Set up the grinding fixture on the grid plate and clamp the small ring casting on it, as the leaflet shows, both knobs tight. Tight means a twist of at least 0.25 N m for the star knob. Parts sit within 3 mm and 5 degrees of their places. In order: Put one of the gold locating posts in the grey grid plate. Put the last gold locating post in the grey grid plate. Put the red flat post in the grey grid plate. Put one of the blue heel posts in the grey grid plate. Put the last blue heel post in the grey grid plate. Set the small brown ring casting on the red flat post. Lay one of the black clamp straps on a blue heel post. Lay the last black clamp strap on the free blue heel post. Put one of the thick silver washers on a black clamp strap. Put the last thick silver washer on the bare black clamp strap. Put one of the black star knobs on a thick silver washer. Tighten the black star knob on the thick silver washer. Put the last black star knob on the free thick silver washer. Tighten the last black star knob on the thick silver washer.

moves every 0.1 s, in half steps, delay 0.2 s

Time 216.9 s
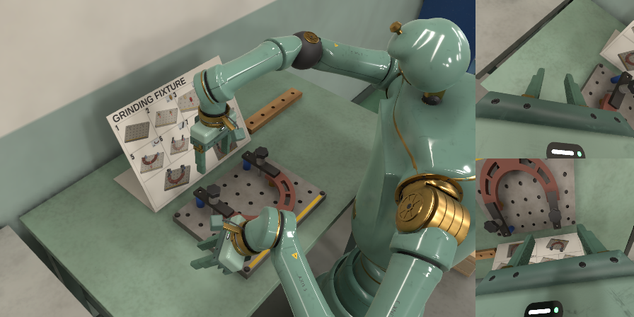C544 R491685439499600498440498420080e544636489 L484705384429569515522501598038e558693319

hold
hold
hold
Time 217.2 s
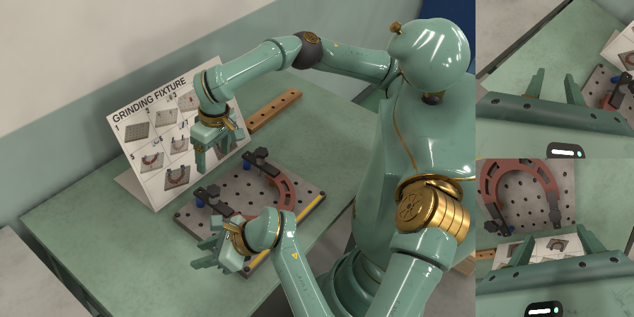C544 R491685439499600498440498420080e544636489 L484705384429569515522501598038e558693319

done
